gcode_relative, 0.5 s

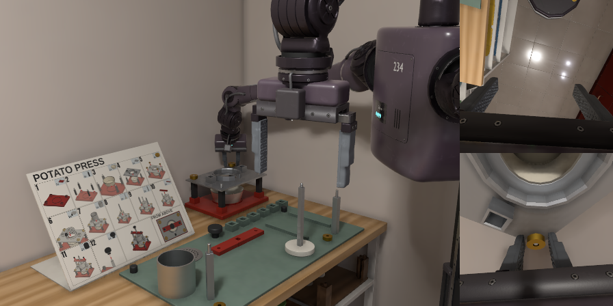R 368 -799 120, -6 -44 -90, 99 -13 -1, 34. L 379 277 422, 0 0 -100, -78 62 0, 110. Base. Camera 530 888 615, -9 -96 -26, -100 10 -1

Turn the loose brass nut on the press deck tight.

T1 G91 G1 X-5.2 Y-1.7 Z2.9 A0.1 B-0.2 C39.9 S36.2
T2 G91 G1 X-1.6 Y-0.2 Z0.5
